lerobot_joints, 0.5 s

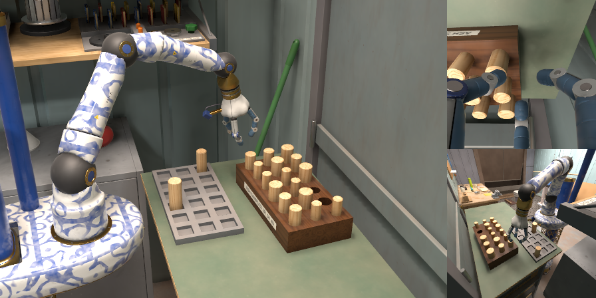R joints -46 37 -38 84 21 54 -51, 600 183 164, 23 -1 -97, 54 83 12, 42, tips 0 -29 147, 25 14 147, -25 14 146. Torso joints 591. Base. Camera -35 -1300 989, 32 82 -48, 93 -36 0
{"j1.pos": -45.7, "j2.pos": 36.9, "j3.pos": -37.5, "j4.pos": 83.8, "j5.pos": 21.3, "j6.pos": 54.0, "j7.pos": -50.8, "grip.pos": 30, "thumb_x.pos": 0.0, "thumb_y.pos": -29.0, "thumb_z.pos": 146.7, "index_x.pos": 25.2, "index_y.pos": 14.4, "index_z.pos": 146.8, "middle_x.pos": -25.1, "middle_y.pos": 14.4, "middle_z.pos": 146.1, "t1.pos": 590.8, "forward.pos": 0.0, "left.pos": 0.0, "turn_left.pos": 0.0}

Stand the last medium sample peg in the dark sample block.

{"j1.pos": -62.9, "j2.pos": 32.2, "j3.pos": -40.2, "j4.pos": 96.8, "j5.pos": 16.3, "j6.pos": 47.6, "j7.pos": -36.3, "grip.pos": 30, "thumb_x.pos": 0.0, "thumb_y.pos": -28.8, "thumb_z.pos": 146.7, "index_x.pos": 25.2, "index_y.pos": 14.6, "index_z.pos": 146.7, "middle_x.pos": -24.7, "middle_y.pos": 14.1, "middle_z.pos": 146.1, "t1.pos": 590.3, "forward.pos": 0.0, "left.pos": 0.0, "turn_left.pos": 0.0}
